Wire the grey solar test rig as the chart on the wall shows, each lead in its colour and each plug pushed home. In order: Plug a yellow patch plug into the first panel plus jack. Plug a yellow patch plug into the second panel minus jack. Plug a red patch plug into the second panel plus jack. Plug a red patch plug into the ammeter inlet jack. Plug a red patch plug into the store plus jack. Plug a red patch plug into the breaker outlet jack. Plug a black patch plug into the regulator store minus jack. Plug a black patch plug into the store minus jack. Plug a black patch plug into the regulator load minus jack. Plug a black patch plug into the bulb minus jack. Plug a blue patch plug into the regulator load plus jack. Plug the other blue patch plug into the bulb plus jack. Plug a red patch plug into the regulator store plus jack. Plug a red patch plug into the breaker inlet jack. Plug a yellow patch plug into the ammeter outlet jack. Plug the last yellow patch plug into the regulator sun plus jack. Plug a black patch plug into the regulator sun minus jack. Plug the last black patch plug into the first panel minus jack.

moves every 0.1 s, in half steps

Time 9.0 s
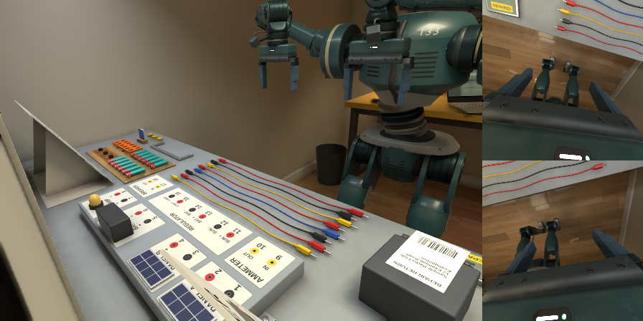C523 R531538477500600501431499572110e531482552 L577540411501600500431501572110e632495360

hold
R500494500 L500494500
R500480500e500482500 L500480500e500482500
R500464500e500464500 L500464500e500464500
R500458500e500456500 L500458500e500456500
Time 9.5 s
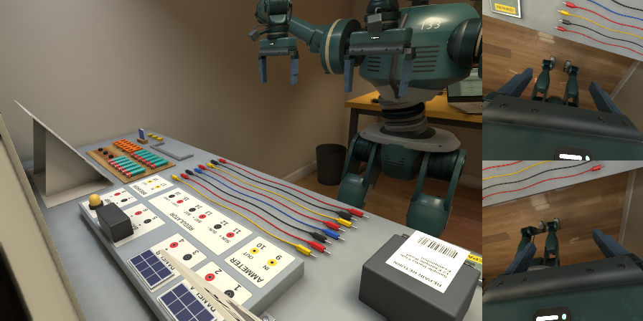C523 R531532477500600501431499572110e532478552 L577534411501600500431500572110e632491360

R500464500e500460500 L500464500e500460500
R500476500e498472499 L500476500e500472500
hold
hold
hold
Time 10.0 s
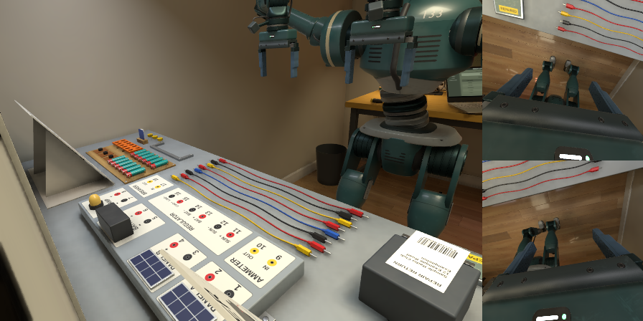C523 R531528477500600501431499572110e531472552 L577530411501600500431501572110e632485360

hold
R500498500
B502499500
B509494499
B520486498
B531479497
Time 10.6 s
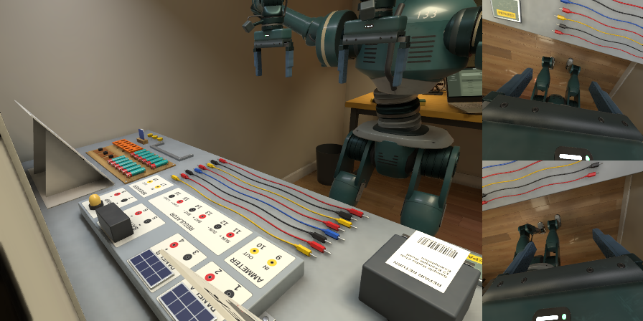C523 R525528476499600501431499572110e527472551 L571530410500600500431500572110e627485359

B540473496
B546469496
B548468496
B545470496
B540473496
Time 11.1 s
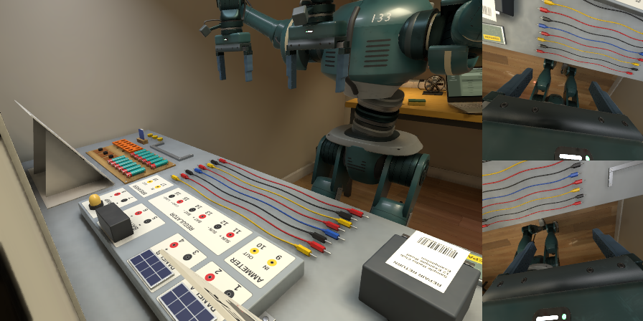C523 R494528472500600501432499573110e499472548 L539530405501600500432501573110e597485355

B532478497
B521485498
B509494499
hold
hold
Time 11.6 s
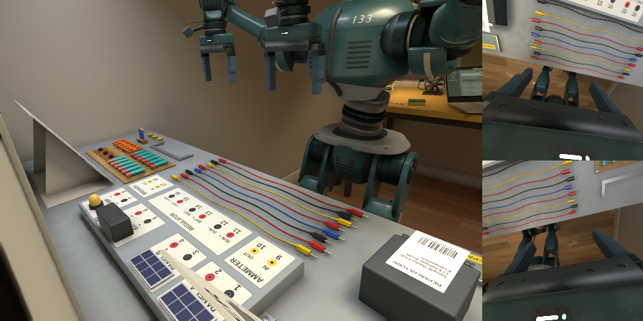C523 R486528472500600501432499574110e488472547 L530530405501600500432501574110e584485353

hold
hold
hold
hold
E501500
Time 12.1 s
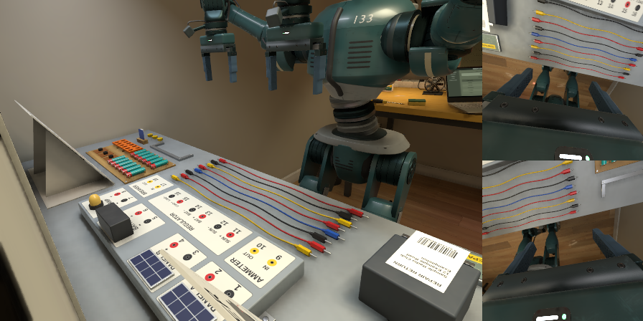C523 R486528472500600501432499574110e488472547 L531530405501600500432500574110e584485353

E514505
E540515
E567525
E578529
E566525
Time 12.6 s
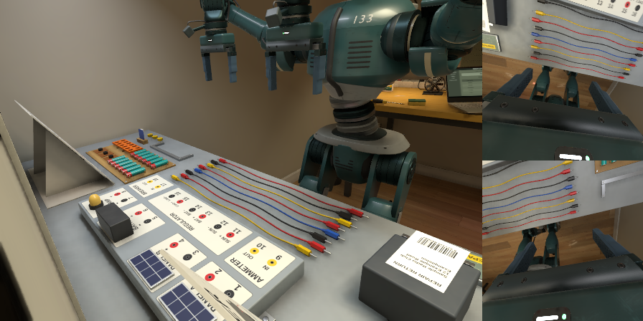C523 R486528472500600501432499574110e488472547 L530530405501600500432501574110e584485353

hold
hold
hold
hold
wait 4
L500502506503500500500
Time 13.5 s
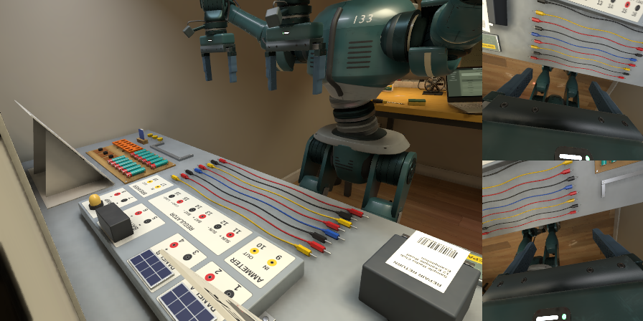C523 R486528472500600501432499574110e488472547 L530530405501600500432501574110e584485353

L501504514507500498500
L503506524513498498500e500500500
L503506532520498496500e501496501
L505506542524496494500e500500500
L505506552531494492500e497504500
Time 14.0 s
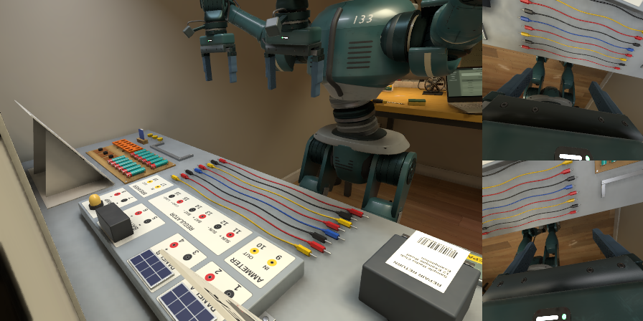C523 R486528472500600501432499574110e488472547 L531532412503599514431492572110e584485353

L505502561535492491500e499504499
L504496568541490490500e500502500
L500490575545486489500e497506500
L495482578549480487500e497506500
L489474579551474484500e499506499
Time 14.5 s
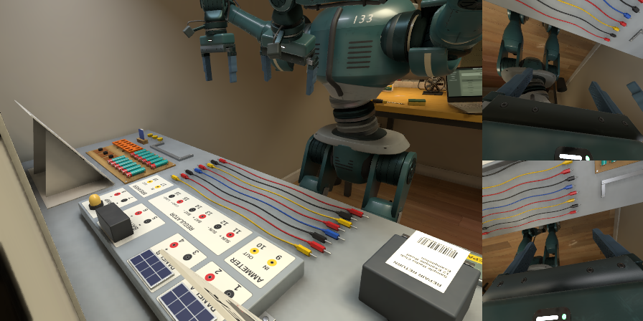C523 R486528472500600501432499574110e488472547 L531530431508585551421474556110e583486353

L480464576554468481500e499506499
L467456570555462480500e499506499
L453450560557456478500e499508499
L438448546558450474500e499508499
L419450527556442470500e499508499
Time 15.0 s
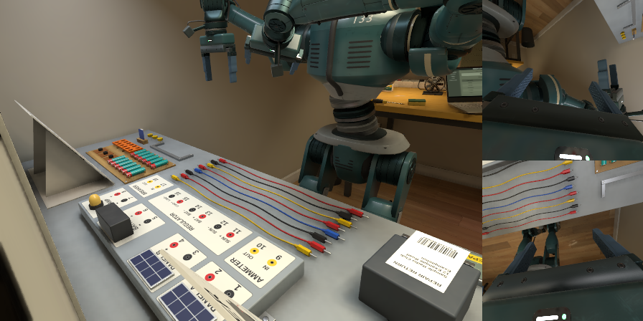C523 R486528472500600501432499574110e488472547 L520518449494547588403475507110e582487353

L404458506553436467500e499510499
L393474482550432462500e499510499
L387494459546426458500e499510499
L385518433541422454500e500510497
L391546412535418448500e500510497
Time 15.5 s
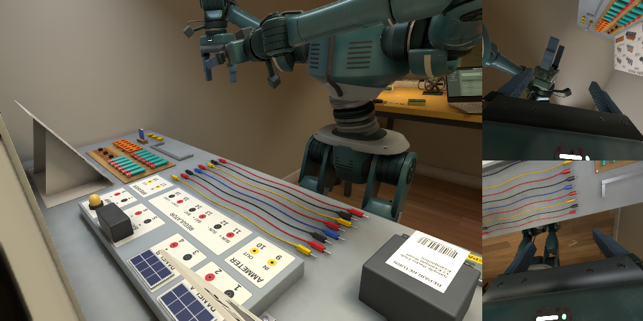C523 R486528472500600501432499574110e488472547 L492514442446519582421521443110e582490353

L404576394528416444500
L426600381523416441500e499506499
L453618375520418438500e493510502
L482636372516420434500e492508503
L510638375512420433500e490506505
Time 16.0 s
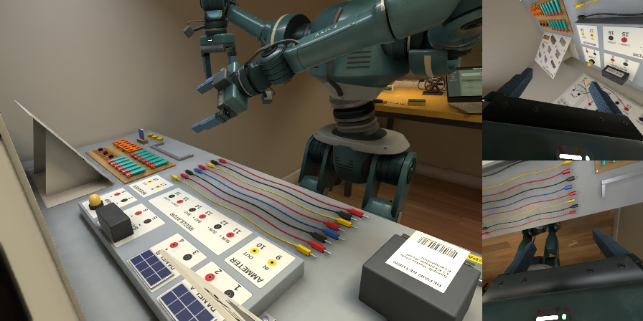C523 R486528472500600501432499574110e488472547 L475542410418547531504560420110e580492353

L533632385507420434500
L553622392503422436500
L566604401499422441500
L574584411495424448500
L579564420490426454500e473496521
